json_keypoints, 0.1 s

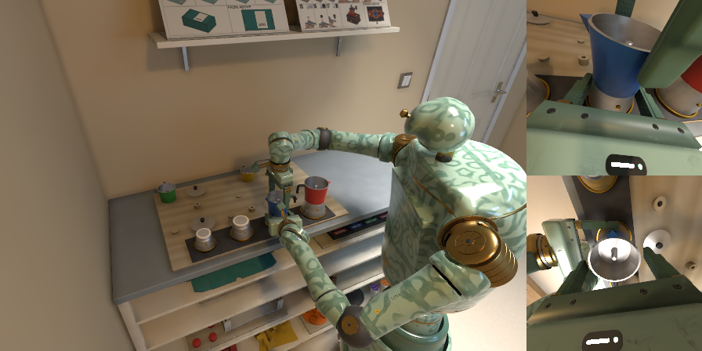R 520 -143 999, -1 0 -100, 50 -86 0, 98. L 521 -139 919, 28 -91 -31, -96 -30 0, 75. Base. Camera 500 725 1637, 7 -84 -53, -100 -9 0
{"right": {"points": [521.0, -143.4, 1119.4, 490.7, -92.2, 999.6, 550.1, -194.3, 999.2]}, "left": {"points": [487.3, -30.4, 956.5, 475.7, -153.4, 919.3, 566.2, -125.4, 919.0]}, "base": [0.0, 0.0, 0.000]}

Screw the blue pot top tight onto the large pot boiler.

{"right": {"points": [521.4, -144.5, 1121.8, 485.7, -96.1, 1002.4, 556.2, -190.8, 1001.3]}, "left": {"points": [487.7, -30.5, 956.1, 482.8, -151.3, 918.6, 559.8, -127.4, 918.1]}}
